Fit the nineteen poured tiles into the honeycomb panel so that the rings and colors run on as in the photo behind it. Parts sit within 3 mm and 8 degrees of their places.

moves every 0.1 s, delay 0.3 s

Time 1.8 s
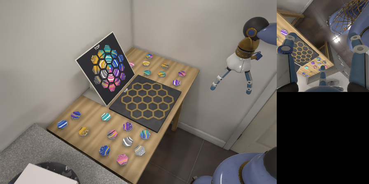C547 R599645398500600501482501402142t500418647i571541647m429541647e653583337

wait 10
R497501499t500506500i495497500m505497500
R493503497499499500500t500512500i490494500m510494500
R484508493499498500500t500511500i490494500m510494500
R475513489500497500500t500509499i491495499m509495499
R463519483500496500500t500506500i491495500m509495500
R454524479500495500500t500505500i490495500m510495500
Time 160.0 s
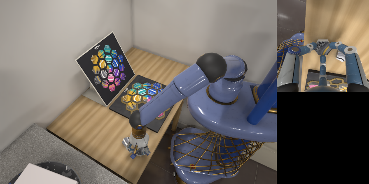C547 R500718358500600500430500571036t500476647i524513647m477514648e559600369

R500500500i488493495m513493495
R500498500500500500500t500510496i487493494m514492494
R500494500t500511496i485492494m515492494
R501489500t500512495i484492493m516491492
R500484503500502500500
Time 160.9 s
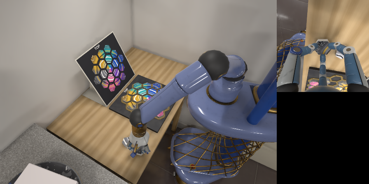C547 R500713358500600500431500573034t500476647i523513647m478513647e561596371

R496487555500538499500
R495493563501543499500
R495498566501546499500
R495500563501544500500e489502511
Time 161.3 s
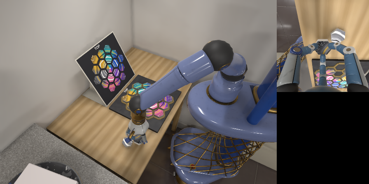C547 R499705373499600500461500592034t500476647i523513647m478513647e562590377

R496501557501539500500e488504509
R497504544501530500500e488506508
R497507532500522500500e489507507
R499508520500514500500
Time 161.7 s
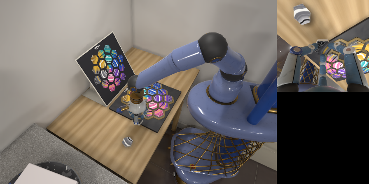C547 R497704400500600500523500597034t500476647i523513647m478513647e558590382

R500507511501508500500
R500506505
R500505502
R500503501500500500500
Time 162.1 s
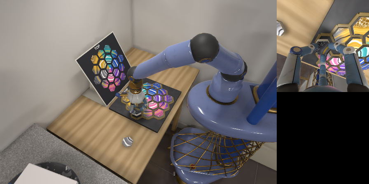C547 R497707412500600500550500587034t500476647i523513647m478513647e554593384

R500501500
hold
hold
R500500500
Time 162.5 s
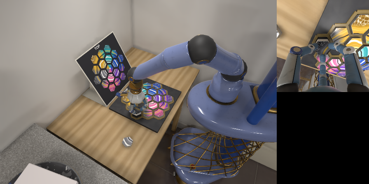C547 R497709413500600500552500586034t500476647i523513647m478513647e553594384

hold
R500501500
R500505500
R501510500500499500500
R501510500
R500508500
R500506501
